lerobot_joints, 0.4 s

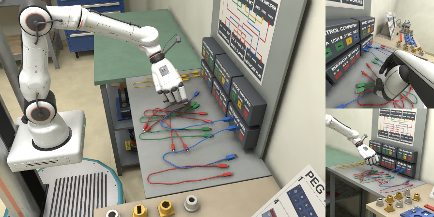R joints -12 7 109 -68 69 112, 646 -33 75, 39 1 -92, 5 -100 1, 6, tips 24 47 155, 25 87 157, 9 61 105, -14 57 94, -30 56 85. Torso joints 320. Base. Camera 428 -953 775, 11 78 -62, 99 -16 -3
{"j1.pos": -11.6, "j2.pos": 7.5, "j3.pos": 109.1, "j4.pos": -68.1, "j5.pos": 68.9, "j6.pos": 112.3, "grip.pos": 5, "thumb_x.pos": 24.4, "thumb_y.pos": 46.7, "thumb_z.pos": 154.7, "index_x.pos": 24.8, "index_y.pos": 87.5, "index_z.pos": 156.9, "middle_x.pos": 8.8, "middle_y.pos": 61.3, "middle_z.pos": 105.0, "ring_x.pos": -14.2, "ring_y.pos": 57.4, "ring_z.pos": 93.6, "little_x.pos": -30.4, "little_y.pos": 55.8, "little_z.pos": 84.7, "t1.pos": 320.1, "forward.pos": 0.0, "left.pos": 0.0, "turn_left.pos": 0.0}

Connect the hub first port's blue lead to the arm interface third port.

{"j1.pos": -12.1, "j2.pos": 7.2, "j3.pos": 108.8, "j4.pos": -63.6, "j5.pos": 56.5, "j6.pos": 104.4, "grip.pos": 5, "thumb_x.pos": 24.3, "thumb_y.pos": 46.8, "thumb_z.pos": 154.7, "index_x.pos": 25.4, "index_y.pos": 87.3, "index_z.pos": 157.0, "middle_x.pos": 8.8, "middle_y.pos": 61.5, "middle_z.pos": 104.8, "ring_x.pos": -14.3, "ring_y.pos": 57.3, "ring_z.pos": 93.6, "little_x.pos": -30.0, "little_y.pos": 55.9, "little_z.pos": 84.7, "t1.pos": 320.1, "forward.pos": 0.0, "left.pos": 0.0, "turn_left.pos": 0.0}
